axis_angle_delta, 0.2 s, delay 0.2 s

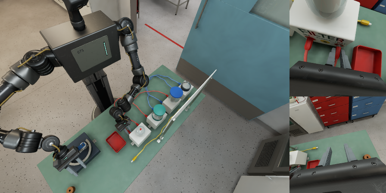R 564 -399 256, 77 10 -63, 13 -99 -1, 40. L 512 -56 48, 57 6 -82, 12 -99 1, 16. Base. Camera 767 -183 1077, -35 36 -87, 64 77 6

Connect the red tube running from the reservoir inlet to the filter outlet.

right position: -0.5 0.1 0.3; rotation: 0.06 -1.00 0.04 0.3
left position: 2.6 0.4 -0.1; rotation: -0.66 -0.75 -0.03 3.0; gripper: 0.0
base: -0.1 0.0 0.0
